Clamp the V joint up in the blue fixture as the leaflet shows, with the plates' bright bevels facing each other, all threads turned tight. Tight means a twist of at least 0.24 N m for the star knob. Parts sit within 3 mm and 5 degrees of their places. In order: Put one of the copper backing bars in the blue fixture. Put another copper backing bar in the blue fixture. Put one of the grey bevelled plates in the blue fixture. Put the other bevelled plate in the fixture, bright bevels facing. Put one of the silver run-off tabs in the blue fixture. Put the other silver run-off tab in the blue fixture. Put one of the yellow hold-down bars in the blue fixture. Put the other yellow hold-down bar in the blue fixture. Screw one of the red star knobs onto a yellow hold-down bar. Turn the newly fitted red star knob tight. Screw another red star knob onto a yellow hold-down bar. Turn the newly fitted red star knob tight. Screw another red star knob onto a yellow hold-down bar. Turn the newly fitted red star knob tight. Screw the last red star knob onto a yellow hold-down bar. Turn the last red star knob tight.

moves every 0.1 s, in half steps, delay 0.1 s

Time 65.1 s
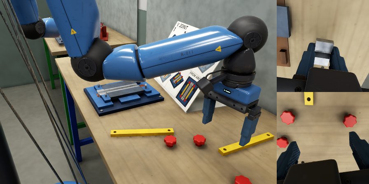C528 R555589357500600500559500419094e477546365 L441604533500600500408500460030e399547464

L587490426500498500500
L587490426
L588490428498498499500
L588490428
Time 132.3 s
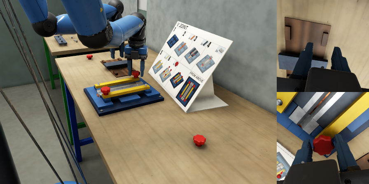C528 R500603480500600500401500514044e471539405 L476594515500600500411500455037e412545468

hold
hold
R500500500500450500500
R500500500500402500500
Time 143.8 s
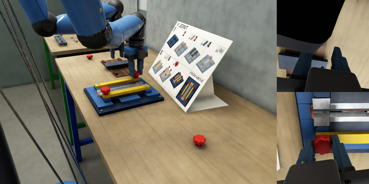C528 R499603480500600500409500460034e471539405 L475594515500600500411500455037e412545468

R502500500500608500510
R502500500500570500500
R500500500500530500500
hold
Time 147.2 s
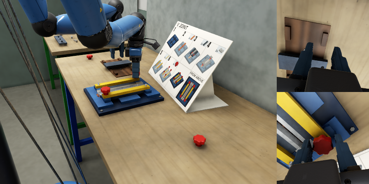C528 R500603480500600500492500600044e471539405 L476594515500600500411500455037e412545468

hold
R500500500500500500464
hold
hold
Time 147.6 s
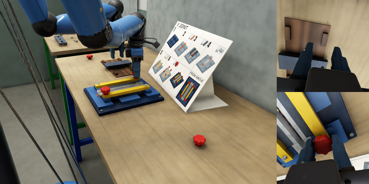C528 R500603479500600500485500599033e471539405 L476594515500600500411500455037e412545468

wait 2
R500500500500546500500
R500500500500590500500
R500500500500604500500
R500500500500608500500
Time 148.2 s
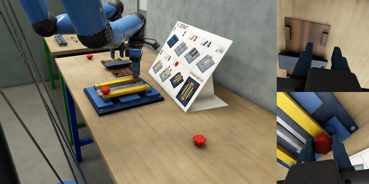C528 R500603479500600500529500596033e471539405 L476594515500600500411500455037e412545468

R500500500500608500500
R500500502500606500500
R500500502500606500500
R500500502500608500500
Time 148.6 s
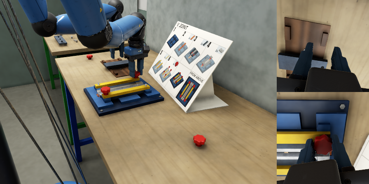C528 R500603479500600500590500544033e471539405 L475594515500600500411500455037e412545468

R500500502500608500500
R500500502500608500500
R500500502500608500500
R500500502500606500500
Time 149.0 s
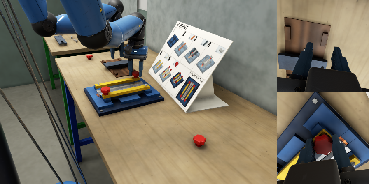C528 R499603479500600500596500473033e471539405 L475594515500600500411500455037e412545468

R502500501500606500500
R502500501500608500500
R502500501500608500500
R502500501500604500500
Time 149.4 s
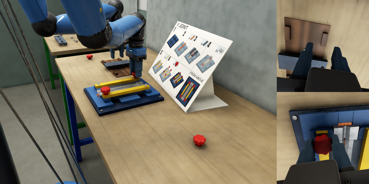C528 R499603479500600500536500407033e471539405 L475594515500600500411500455037e412545468

R502500501500584500500
R502500501500564500500
R502500500500558500500
R502500500500556500500
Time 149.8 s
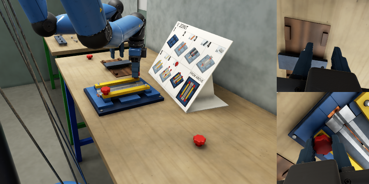C528 R499603479500600500477500403033e471539405 L475594515500600500411500455037e412545468

R502500500500556500500
R502500500500554500500
R500500500500542500500
R500500500500530500500
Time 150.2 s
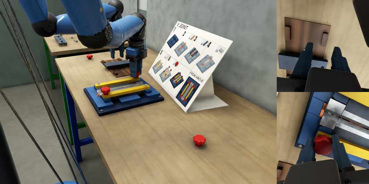C528 R500603479499600500446500416033e471539405 L476594515500600500411500455037e412545468

R500500500500526500500
R500500500500524500500
R500500500500524500500
R500500500500524500500
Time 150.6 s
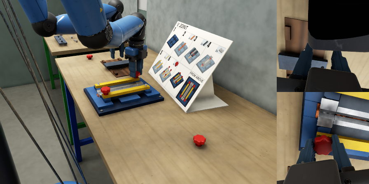C528 R500603479499600500432500427033e471539405 L476594515500600500411500455037e412545468

R500500500500500500500
hold
hold
hold
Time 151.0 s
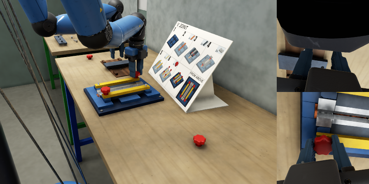C528 R500603479499600500429500429033e471539405 L476594515500600500411500455037e412545468

hold
R500500500500496500511
hold
hold
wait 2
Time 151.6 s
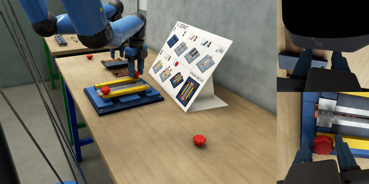C528 R500603479499600500430499429044e471539405 L476594515500600500411500455037e412545468

R500494500
R500484498
R503474493500496500500
R508464484500488500508
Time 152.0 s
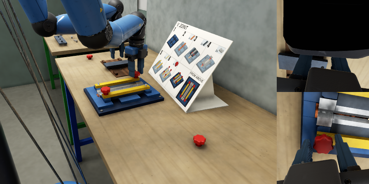C528 R500602479499600500430500428044e471539405 L476594515500600500411500455037e412545468

R518466463500472500500
R530476437500454500500
R542486418500440500500
R548494406500430500500
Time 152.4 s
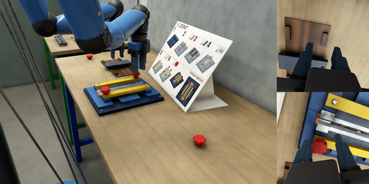C528 R504595471499600500447500415044e471542398 L475594515500600500411500455037e412545468

R550500400500426500500
R552502399500424498500
R552504399500424498500
R550506400498424500500
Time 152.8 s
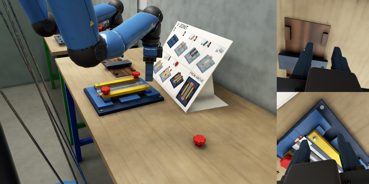C528 R516594447500600501508501400052e468546381 L476594515500600500411500455037e412545468

R550510400498424499500
R553516401500424498500
R553520401500426498500
R552520399498426499500
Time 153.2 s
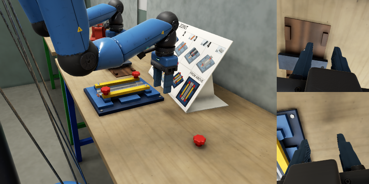C528 R526596427499600501555501417052e466547375 L476594515500600500411500455037e412545468

R552520399498424499500
R553522401500424498500
R553522401500426498500
R552520399498426499500
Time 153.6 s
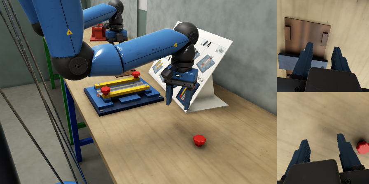C528 R538601402500600501594501467052e465548370 L476594515500600500411500455037e412545468

R546522409498432499500
R542524424500442498500
R530520446498458499500
R517516469498476499500
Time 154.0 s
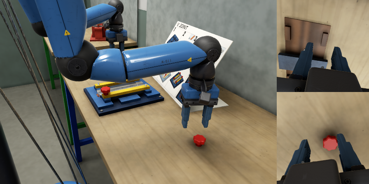C528 R547606383500600501599500514052e469547369 L476594515500600500411500455037e412545468

R507512486500490500500
R503504495500496500500
hold
hold
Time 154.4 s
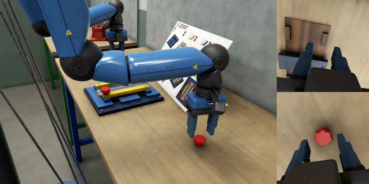C528 R549608380500600500598500522052e470547369 L476594515500600500411500455037e412545468

R500506502
R500514502500502500500
R502524500
R502530500500502498500
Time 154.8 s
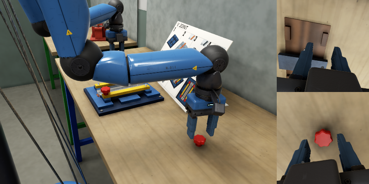C528 R549610380500600500598500522052e470547369 L476594515500600500411500455037e412545468

R500526500
R498516500
R500506500
R500502500
